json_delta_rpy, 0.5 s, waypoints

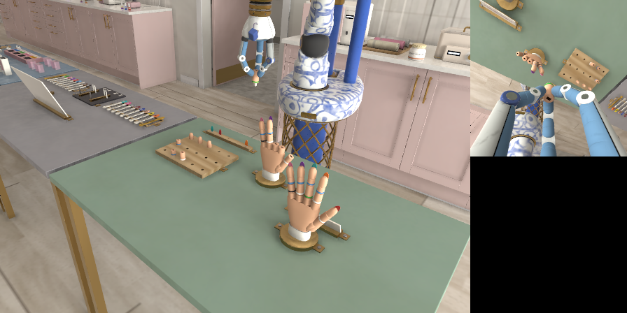R 541 -81 353, -1 -2 -100, -36 -93 2, 12, tips 0 -13 146, 12 7 145, -13 7 146. Base. Camera 1477 210 622, -82 -31 -49, -36 93 2

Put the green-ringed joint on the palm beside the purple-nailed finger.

{"arm": {"position": {"x": 3.5, "y": 67.9, "z": -63.8}, "grip": 0.00, "thumb": {"thumb_x": -1.0, "thumb_y": 11.0, "thumb_z": -5.5}, "index": {"index_x": -11.5, "index_y": -7.0, "index_z": -6.5}, "middle": {"middle_x": 16.2, "middle_y": -8.6, "middle_z": -9.3}}, "base": {"forward": 0.2, "left": 0.0, "turn_left": 0.0}}
